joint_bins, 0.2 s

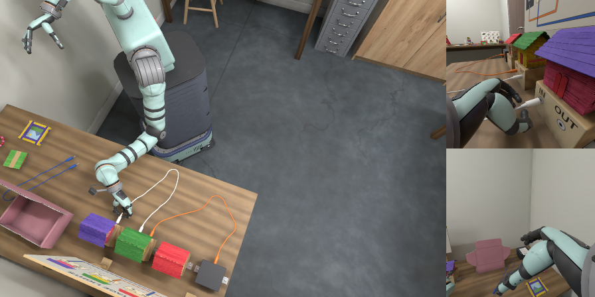R joints 131 58 -71 137 -142 78 -58, 355 69 442, 20 75 -63, 96 -4 26, 81, tips 13 -10 103, 18 89 104, 3 90 105. L joints 18 15 33 99 -9 -101 144, 413 612 31, 51 48 -72, 67 -74 -2, 9, tips 14 -24 91, 14 -55 92, 5 -36 62. Torso joints 223. Base. Camera 134 970 1210, -18 -34 -92, -89 46 0

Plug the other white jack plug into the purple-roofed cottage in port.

128 128 128 128 128 128 128 255 128 128 128 128 128 128 128 128 128 128 128 128 128 128 128 128 14 128 125 128 129 131 128 128 128 128 128 128 128 128
